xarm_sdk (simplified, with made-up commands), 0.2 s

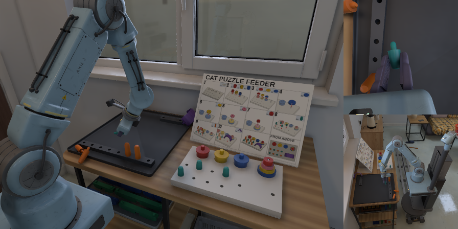R 462 57 87, -3 55 -83, 94 30 17, 19. Base. Camera -156 -474 532, 81 39 -44, 42 -91 -3
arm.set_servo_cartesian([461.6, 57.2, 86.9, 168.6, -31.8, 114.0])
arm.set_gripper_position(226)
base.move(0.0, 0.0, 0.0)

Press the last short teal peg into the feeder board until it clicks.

arm.set_servo_cartesian([450.1, 11.2, 109.0, 165.6, -16.5, 121.8])
arm.set_gripper_position(0)
base.move(0.0, -0.1, 0.0)
